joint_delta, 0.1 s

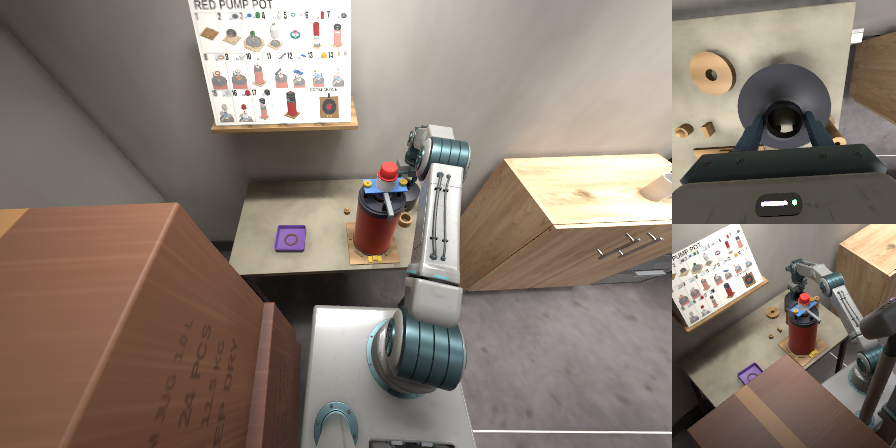R joints 11 66 2 55 -1 59 -15, 731 -123 813, 0 1 -100, 10 -100 -1, 58. Torso joints 510. Base. Head 2 54. Camera -4 153 1512, 58 2 -81, 4 -100 0

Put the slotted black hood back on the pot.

R500487500504500509500488
